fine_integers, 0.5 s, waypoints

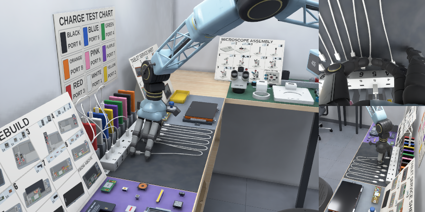R 747 6 25, 5 0 -100, 31 95 1, 4, tips 0 -19 158, 30 101 173, 0 8 160, -30 98 175. Base. Camera 640 1054 574, 7 -93 -36, -100 -8 1
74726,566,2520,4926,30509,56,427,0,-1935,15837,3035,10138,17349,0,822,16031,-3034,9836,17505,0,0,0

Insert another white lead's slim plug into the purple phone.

74734,618,3458,4933,30513,49,0,0,-1380,15571,3034,9825,17544,0,9,15593,-3034,9718,17564,-2,1,0
